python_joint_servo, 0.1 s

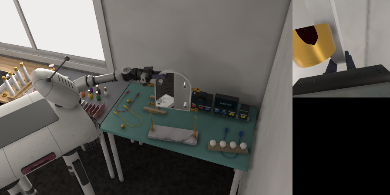R joints -85 104 75 115 -13 18 -100, 761 8 501, 63 -77 9, 78 63 -4, 24. Torso joints 613. Base. Camera 17 -985 1415, 40 64 -66, 81 -58 -8
arm.servo_j([-1.490, 1.807, 1.314, 2.008, -0.221, 0.317, -1.750])
arm.gripper.move(0.024)
torso.move(0.613)
base.move(0.000, 0.000, 0.000)

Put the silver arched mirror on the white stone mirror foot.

arm.servo_j([-1.483, 1.770, 1.305, 2.016, -0.213, 0.303, -1.727])
arm.gripper.move(0.000)
base.move(0.000, 0.000, 0.001)
